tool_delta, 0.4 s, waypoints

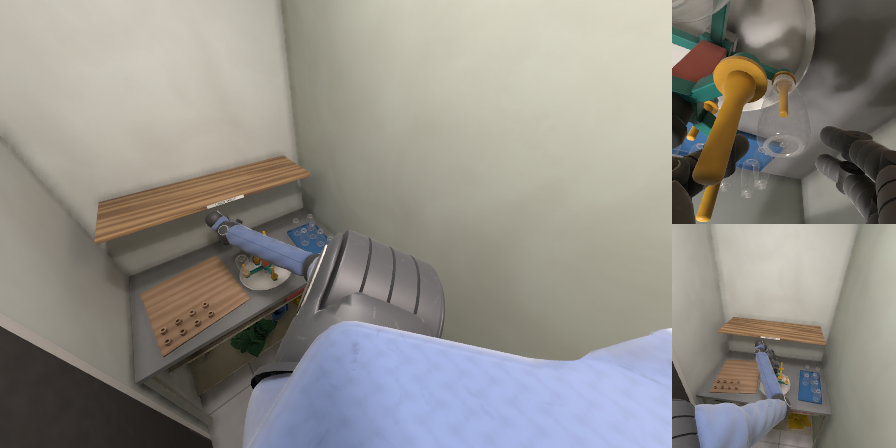R -447 798 892, 26 83 49, -86 -3 50, 69, tips 0 -46 176, 15 45 178, -15 44 178. Base. Head -77 38. Camera 1759, 0 62 78, 100 0 0

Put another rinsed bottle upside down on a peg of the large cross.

R462477443483495524502t500500500i500501500m500502500 B500500500 E500500
